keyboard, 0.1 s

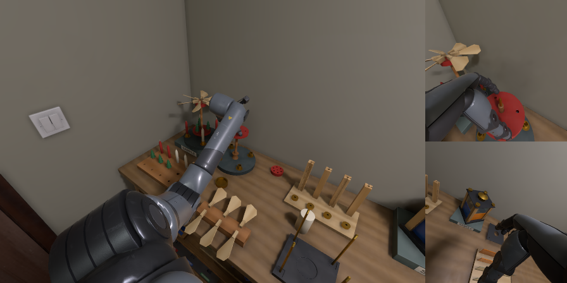R 554 322 0, 0 100 0, 81 0 59, 96, tips 17 -13 122, 29 106 123, 6 107 125, -18 107 121. L 102 456 732, 47 88 9, 30 -6 -95, 51, tips 16 2 124, 27 -87 125, 6 -45 64, -14 -42 57. Base. Head 54 36. Camera 1472, 0 59 81, 100 0 0

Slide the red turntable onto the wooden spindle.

L> d1 f15 x15
